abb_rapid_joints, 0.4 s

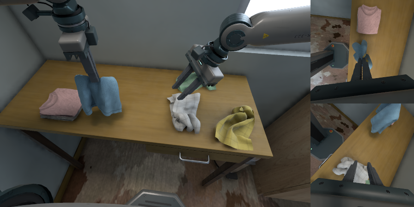R joints 107 35 -111 119 -77 49 -42, 516 -32 986, 0 43 -91, 87 45 21, 39. L joints 112 52 -97 126 -74 92 -3, 472 253 1067, 0 2 -100, 97 24 1, 4. Torso joints 697. Base. Head 7 53. Camera 129 10 1414, 60 7 -80, 12 -99 0
T_ROB_R: MoveAbsJ [107.3,34.5,-110.6,118.8,-77.2,49.3,-42.0], vmax, fine, tool0;
T_ROB_R: g_MoveTo 38.8;
T_ROB_L: MoveAbsJ [111.9,52.4,-97.2,126.1,-73.9,91.7,-3.0], vmax, fine, tool0;
T_ROB_L: g_MoveTo 3.9;
Set_torso [696.7];
Set_base [0.0,0.0,0.0];
Set_head [7.0,52.7];

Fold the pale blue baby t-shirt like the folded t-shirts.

T_ROB_L: MoveAbsJ [113.2,55.7,-98.2,125.2,-74.9,94.6,3.6], vmax, fine, tool0;
T_ROB_L: g_MoveTo 0.0;
Set_base [-0.1,-0.2,0.0];
Set_head [6.9,52.6];
